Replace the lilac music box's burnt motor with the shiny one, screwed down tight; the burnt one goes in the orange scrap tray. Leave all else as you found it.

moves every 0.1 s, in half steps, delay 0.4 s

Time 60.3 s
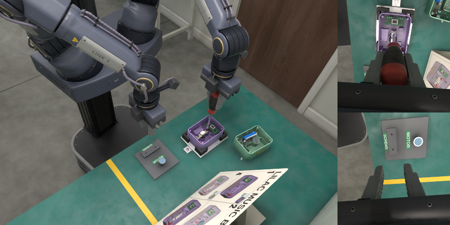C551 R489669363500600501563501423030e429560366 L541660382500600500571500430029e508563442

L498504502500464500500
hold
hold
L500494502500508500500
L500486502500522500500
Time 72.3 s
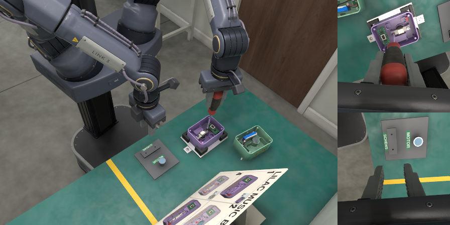C551 R489669363500600501563501423030e429560366 L541659381500600500406500467029e522566449

L499504504500370500500
L499504504500370500500
L499504504500372500500
L496504502500372500500
L496504502500370500500
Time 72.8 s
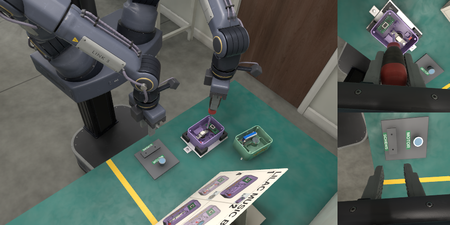C551 R489669363500600501563501423030e429560366 L541659381500600500489500401029e514564446

L497504504500370500500
L496504502500368500500
L496504502500378500500
L498504502500420500500
hold
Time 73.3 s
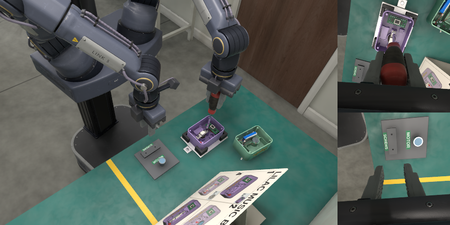C551 R489669363500600501563501423030e429560366 L541659382500600500584500446029e505563441

hold
hold
L500492502500506500500
L500480502500514500500
L500456502500518500500
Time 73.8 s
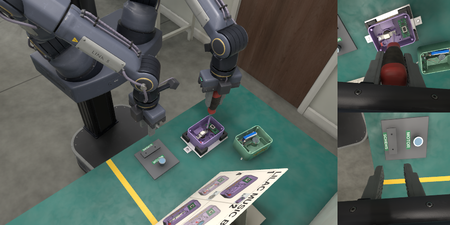C551 R489669363500600501563501423030e429560366 L540659382500600500597500524029e498565438

L501440504500524500500
L501438506498546500500
L505448509500570500500
L507462511500584500500
L510472513500588500500
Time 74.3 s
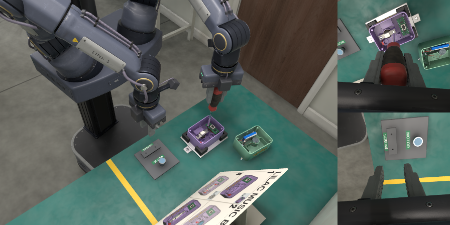C551 R489669363500600501563501423030e429560366 L540654382500600500599500514029e498563439

L510478513500592500500
L510480513500590500500
L508484513500590500500
L508486515500590500500
L510490515500590500500
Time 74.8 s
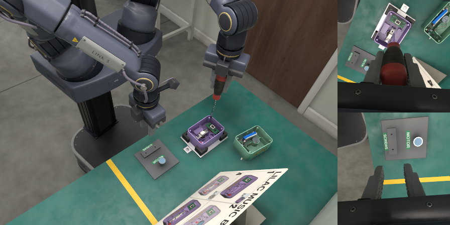C551 R489669363500600501563501423030e429560366 L542643384500600500587500450029e502559446

L510490515500592500500
L510490515500590502500
L510490513500588500500
L510490513500592500500
R502500502 L508492515500590500500
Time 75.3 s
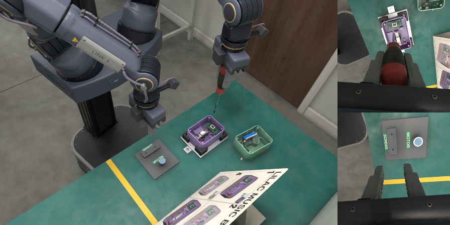C551 R489669363500600501563501423030e429560366 L545640386500600500524500403029e509557452

R519504508 L510490515498590500500
R542508515 L510492515498590500500
R569506521498500500500 L512492517500592500500
R590502527 L512490517500592500500
R603498531 L512488517500592500500
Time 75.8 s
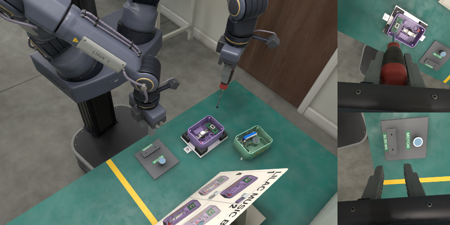C551 R490670363500600501563501423030e429561366 L547638390500600500448500415029e515557458

R611498534500500498500 L512488517500592500500
R609506533 L512488519500584500500
R605522531 L512484519500578500500
R580546524498498498500 L510484517500562500500
R552566516 L508486513500544498500
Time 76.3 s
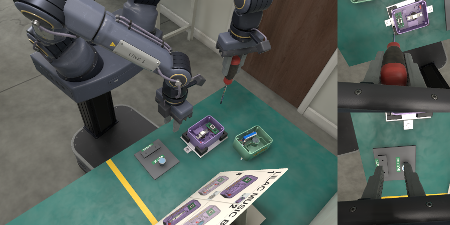C551 R510671369499600500563501423030e444566366 L551636393499600500402499479029e521557463

R525564507 L503490508500524498500
R510548503
R500524500
hold
hold
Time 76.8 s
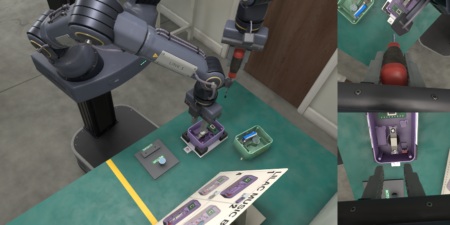C551 R531681374500600499564500423030e464578368 L554633397500600500406500533029e525557468

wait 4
R496500501 L496498501
hold
hold
hold
R514510514500502500500
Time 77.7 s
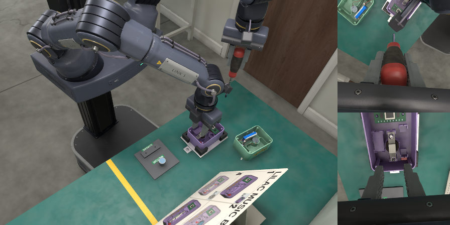C551 R532686374500600499564499423030e467582368 L554632397500600500406500535029e525557468

R527522525502504502500
R525532523
R514536514
R505536507 L498498500
R500532502500500498470
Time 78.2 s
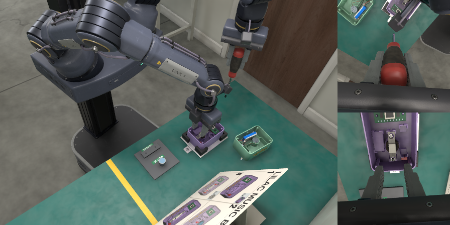C551 R532686374500600499564499423030e468583369 L554632397500600500406500535029e525557468

R498520500
hold
hold
hold
hold
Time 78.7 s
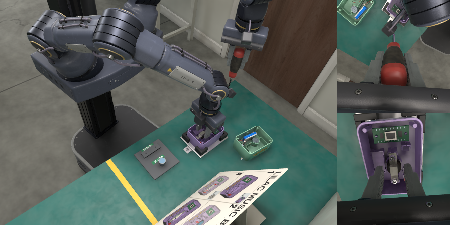C551 R536694378499600500563501422030e474589370 L554632396500600500406500535029e525557468

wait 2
R498486500
R498474500
R500476500
hold
R498498500
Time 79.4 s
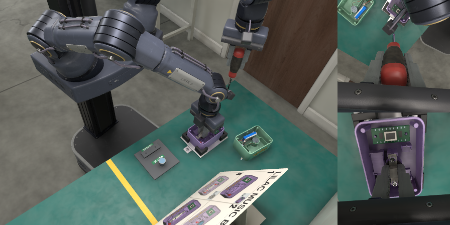C551 R536696378500600500563500422011e474590370 L554632396500600500406500535029e525557468

hold
R498494502
R498474500500502500500e493494495
R496450501500506500500
R483426496500520500500
R465414492500538500500
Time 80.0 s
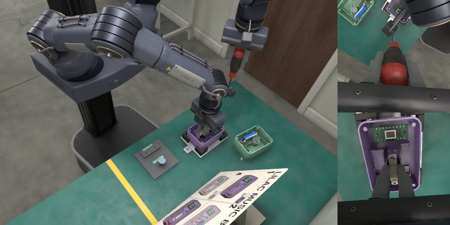C551 R536693378500600500563500422011e473588370 L554632396500600500406500535029e525557468

R437426484500562500500
R415454479500580502500
R402484474500590502500
R400504474500590500500
R398520473500590500500
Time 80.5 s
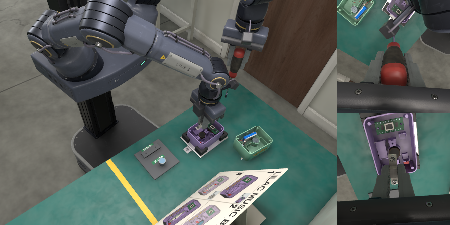C551 R533680377500600500551500414011e467579370 L554632396500600500406500535029e525557468

R400532472500590500500
R406552474500588502500
R410570477500584502500
R432586484500568500500
R461588491498546500500
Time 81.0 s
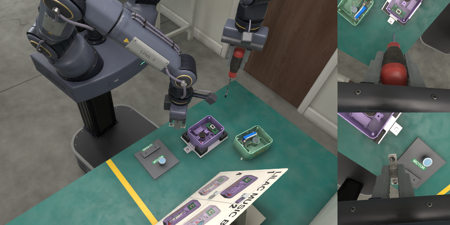C551 R510676371500600500479500402011e452564373 L554632396500600500406500535029e525557468

R481576496498524500500
R494556499500508500500
R498534500
R498520502
R500508502
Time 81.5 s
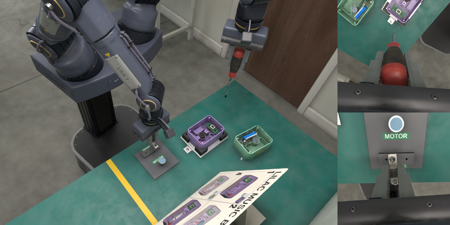C551 R491694366500600500424500435011e454567372 L554632396500600500406500535029e525557468

hold
hold
hold
R498498500
hold
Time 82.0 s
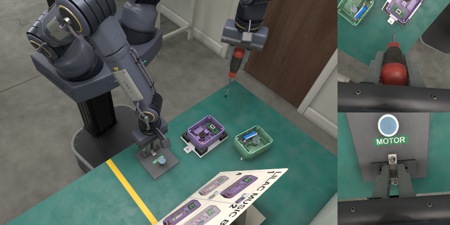C551 R491703366500600500422500438011e460572370 L554632396500600500406500535029e525557468

hold
hold
R500500502500500500519
hold
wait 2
R498498500
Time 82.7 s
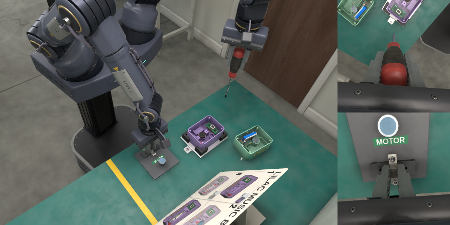C551 R490703365500600500422500437011e460572370 L554632396500600500406500535029e525557468

R498482502
R498460502500500500506
R502436504498494500500
R508420503500484500500
R527416509500462500500
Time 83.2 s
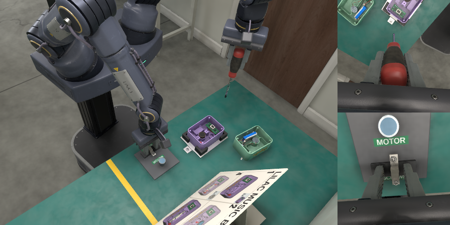C551 R491703365500600500422500437030e460572370 L554632396500600500406500535029e525557468

R552416512500438500500
R573428519500420500500
R581448520500414500500
R583468520500414500500
R583480520500414500500
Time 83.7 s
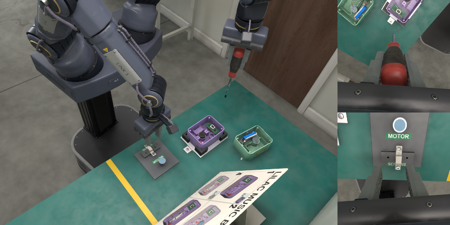C551 R494686367500600500434500424036e451563373 L553632396500600500406500535029e525557468

R583490520500414500500
R583502520500414500500
R573524517500422500500
R560546515500428500500
R540556511500448498500
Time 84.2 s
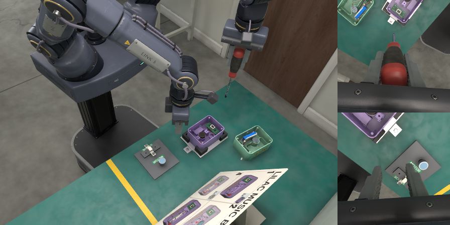C551 R515675371500600500504500400036e453566372 L554632396500600500406500535029e525557468

R521552507500468498500
R504534503
R498514500500496500500
hold
hold
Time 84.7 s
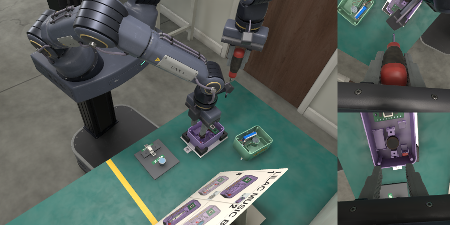C551 R531684374499600500560500420036e466580369 L554632396500600500406500535029e525557468

R514510512500500498500
R527522523
R527534523500500498500
R516536512
R505536505
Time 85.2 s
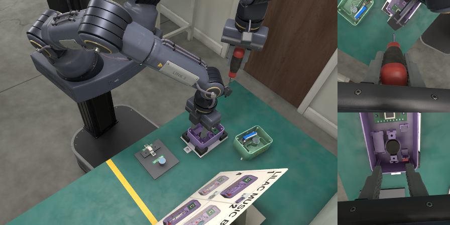C551 R531688374499600500563501422036e468583368 L554632396500600500406500535029e525557468

R502532504500500498464
R500520502
hold
hold
hold
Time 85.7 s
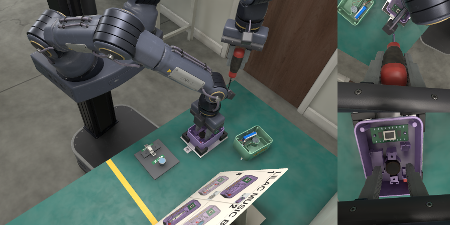C551 R536696378500600500563500422036e474589370 L554632396500600500406500535029e525557468

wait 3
R498484500
R498466500
R498448500e483478496
R496436501500502502500
R491420493500508502500
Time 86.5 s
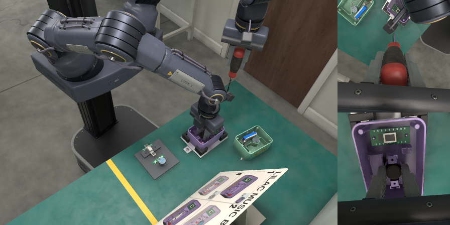C551 R537698378501600500563499422022e475590370 L554632396500600500406500535029e525557468

R484406484500514500500
R463406462500524500500
R440414439500532500500
R423430417500538500500
R414448408502540500500
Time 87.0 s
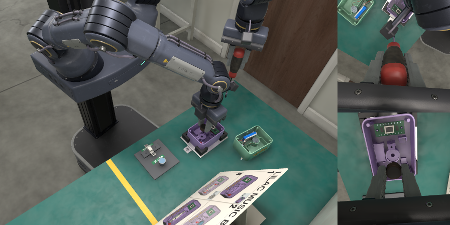C551 R536685377500600500561500421022e470583370 L554632396500600500406500535029e525557468

R412466406502538502500
R411474404500538502500
R409482405500540502500
R409486405500540500500
R409490405500538500500
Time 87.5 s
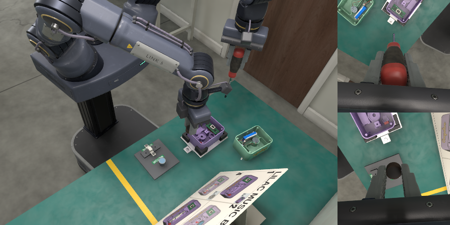C551 R519665359501600500534500406022e452569367 L554632396500600500406500535029e525557468

R412492406500538500500e449500482
R409496405500538502500e453504480
R409500403498540502500e459508481
R411504404498538500500
R409506403498540500500
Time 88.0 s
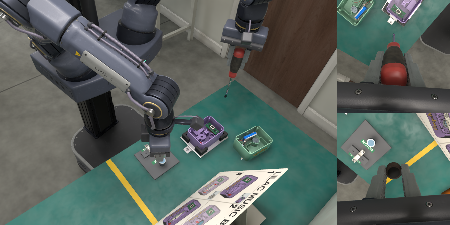C551 R496661334501600500500500400022e435564363 L554632396500600500406500535029e525557468

R409508405500538500500
R412514406500538500500
R409520405500540500500
R414528408500540500500
R416538412498538502500
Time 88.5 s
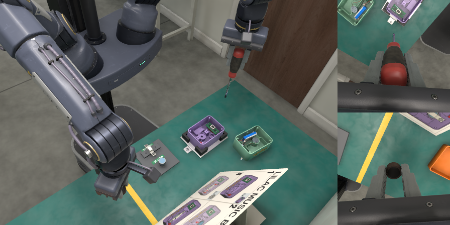C551 R473662309500600500466500406022e424566359 L553632396500600500406500535029e525557468

R419552416498538502500
R433568432498534500500
R449578448498530500500
R470570472498520500500
R486552488498512500500
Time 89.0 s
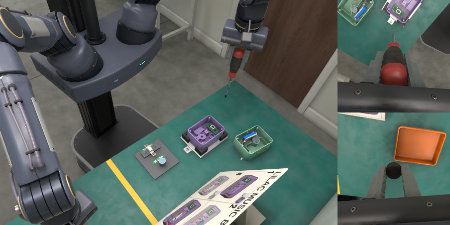C551 R451670285500600501436500423022e419576350 L553632396500600500406500535029e525557468

R498528498
hold
hold
hold
hold
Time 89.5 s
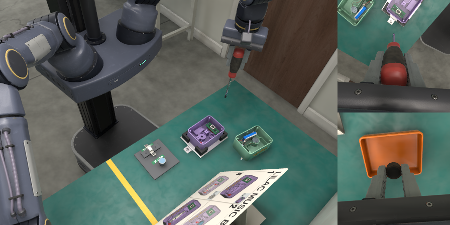C551 R441686275500600500422500438022e419591342 L553632396500600500406500535029e525557468

hold
R501496504
hold
R501496504
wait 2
R502522504
R502546504
R502560502
R500556502
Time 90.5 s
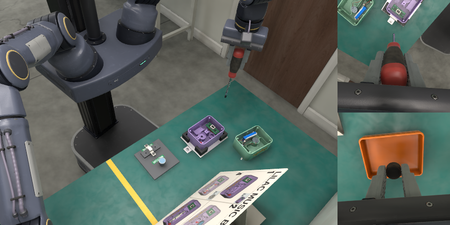C551 R441687275500600500422500437022e419591342 L553632396500600500406500535029e525557468

R500544502
R498530502500500500518
R500514502
hold
hold
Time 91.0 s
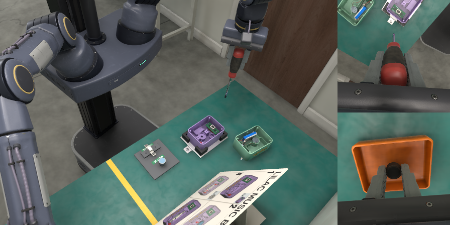C551 R442698275500600500422500437022e420598339 L553632396500600500406500535029e525557468

hold
hold
hold
hold
R499470504
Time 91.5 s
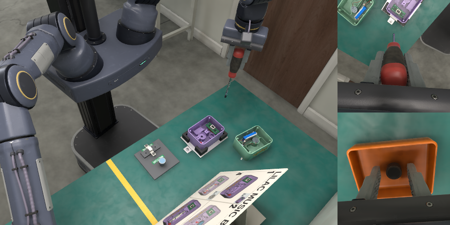C551 R442702275500600501422500437040e421601338 L553632396500600500406500535029e525557468

R499442504
R503414508498496498500
R510404517500492500500
R525396537500486500500
R540398561500482500500
R557414584500476500500e496418549
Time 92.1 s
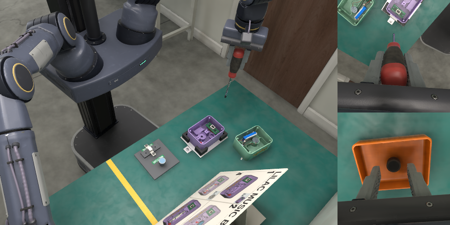C551 R442695276500600500422500437040e420597339 L553632396500600500406500535029e525557468

R567434596500474500500
R572456604500472500500
R574466610500472500500
R575476612502472500500
R577484613502470500500
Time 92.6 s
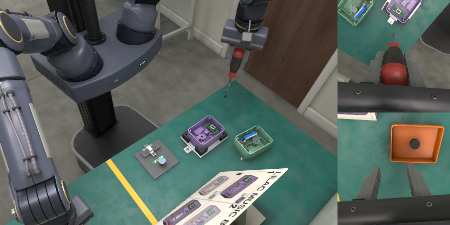C551 R451672289500600500433500426040e419577349 L553632396500600500406500535029e525557468

R577492611500472500500
R577498613500470500500
R575508612500472500500
R574518610500472500500
R574534608500472500500
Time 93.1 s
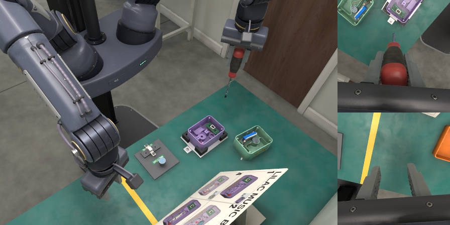C551 R471665316500600500454500411040e422564360 L553632396500600500406500535029e525557468

R569550598502472500500
R554570580502476500500
R540584559500480500500
R520576534500488500500
R508556515500494498500
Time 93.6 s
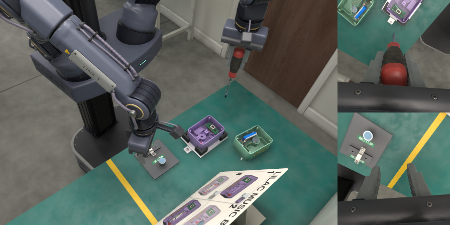C551 R490670343500600499477499403040e431561366 L554632396500600500406500535029e525557468

R501530504
hold
hold
hold
hold
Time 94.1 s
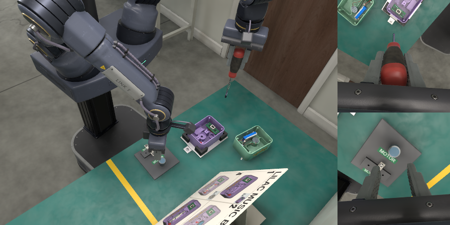C551 R498688354500600500489500401040e446569363 L554632396500600500406500535029e525557468

R500498500
R498500498
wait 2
R500498502
hold
R502500502
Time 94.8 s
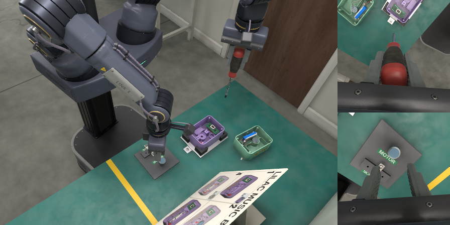C551 R498688354500600500489500401040e447570363 L554632396500600500406500535029e525557468

R510516499
R518532498e524534485
R518540498500500502500
R510538499
R502536502
R500532502500500498460
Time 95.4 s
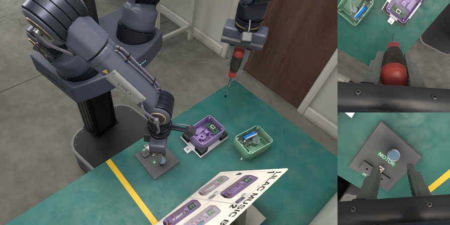C551 R499691353500600500489500401040e448571362 L553632396500600500406500535029e525557468

R498520502
R498506500500500500500
hold
hold
hold
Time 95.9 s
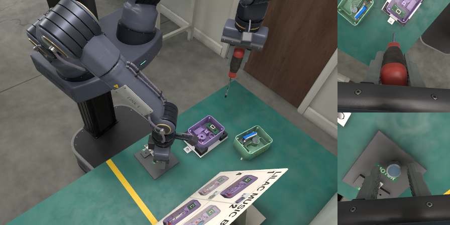C551 R501700353500600500489500401040e453579359 L554632396500600500406500535029e525557468

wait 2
R498484502
R500468502
R500446502500498500500
R503432506500494500500
R518414516500484500500
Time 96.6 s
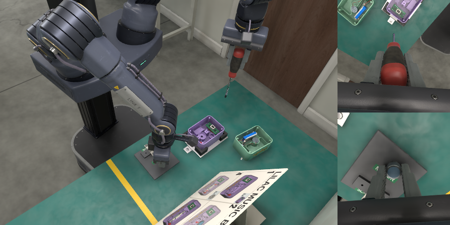C551 R501701353500600500489500401023e454580359 L554632396500600500406500535029e525557468

R538408531500472500500
R565416548500458500500
R580436562500450500500
R591464569500446500500
R598482572500442500500
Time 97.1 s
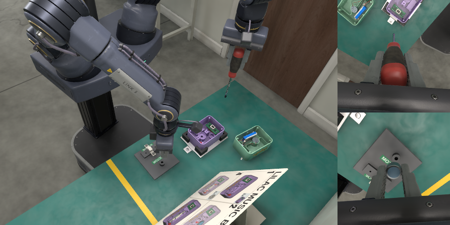C551 R504685355500600500497500400023e448572362 L553632396500600500406500535029e525557468

R594512571500442500500
R585536564500446498500
R556562543500462498500
R529574523500478498500
R509568509500490498500
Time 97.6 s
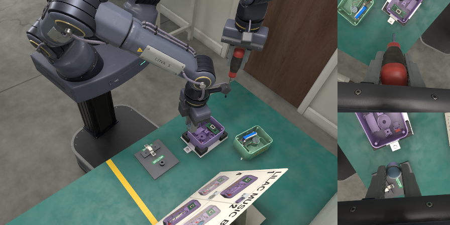C551 R526673370499600500542500409023e457572368 L554632396500600500406500535029e525557468

R500552502
R498528498
hold
hold
hold
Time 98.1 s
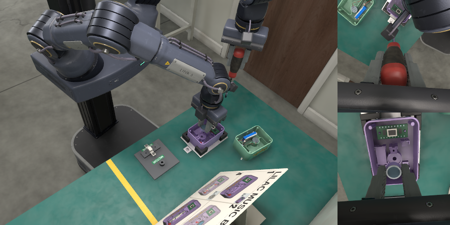C551 R537689378500600500563500422023e472585370 L554632396500600500406500535029e525557468

R498512500
R500526500e509524493
R500530500
R500522500
R498514502
R498508502
